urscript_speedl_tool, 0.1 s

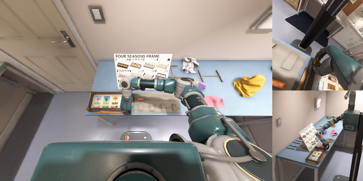R -50 664 199, 0 100 1, -7 1 -100, 23, tips 16 29 123, 23 67 125, 6 69 125, -11 43 56, -22 42 51. Base. Head 0 62. Camera 1496, 0 88 47, 100 0 0

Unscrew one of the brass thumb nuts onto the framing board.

speedl(in_tool([0.010, 0.011, 0.003, 0.06, -0.05, 2.00]), a=5)
rq_move(185)
set_thumb([0.000, -0.010, 0.010])
set_index([0.000, 0.014, 0.010])
set_middle([0.000, 0.000, 0.000])
set_ring([0.000, -0.010, 0.040])
set_little([0.010, -0.010, 0.040])
set_base([0.000, 0.000, 0.00])
set_head([0.00, 0.00])
